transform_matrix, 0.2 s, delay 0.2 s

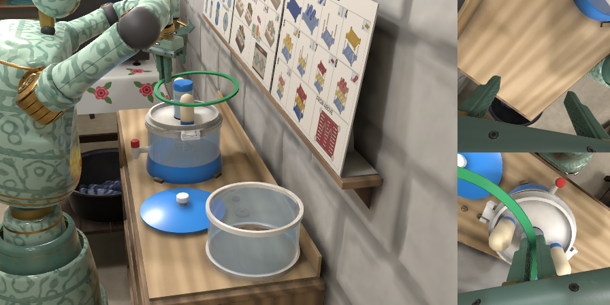R 414 -55 312, 5 6 -100, -70 72 0, 9. L 475 281 249, 0 0 -100, -87 -49 0, 90. Base. Camera 222 -1633 848, 21 87 -44, 97 -23 2
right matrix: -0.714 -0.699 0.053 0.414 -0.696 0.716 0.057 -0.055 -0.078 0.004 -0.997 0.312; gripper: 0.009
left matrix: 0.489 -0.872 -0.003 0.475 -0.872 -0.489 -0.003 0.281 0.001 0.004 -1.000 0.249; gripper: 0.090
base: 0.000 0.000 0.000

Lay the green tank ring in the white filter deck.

right matrix: -0.651 -0.759 0.003 0.389 -0.759 0.651 0.015 0.033 -0.013 0.007 -1.000 0.310; gripper: 0.000
left matrix: 0.489 -0.872 -0.002 0.475 -0.872 -0.489 -0.004 0.281 0.002 0.004 -1.000 0.249
